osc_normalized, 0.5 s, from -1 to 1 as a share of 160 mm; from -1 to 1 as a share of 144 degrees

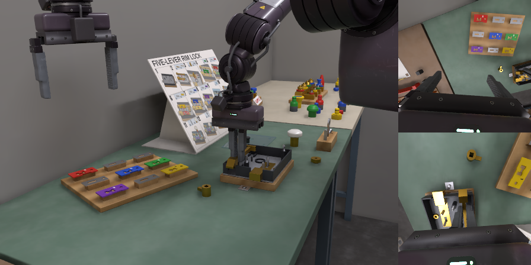R 372 110 907, 1 -1 -100, 92 38 0, 7. L 413 455 1109, 0 0 -100, 0 -100 0, 110. Base. Camera -214 708 1208, 74 -61 -28, -64 -77 -2

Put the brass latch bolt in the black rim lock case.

[0.001, 0.000, -0.080, 0.000, 0.001, 0.000, 1.00, 0.000, 0.000, 0.000, 0.000, 0.000, 0.000, -1.00, 0.000, 0.000, 0.000]
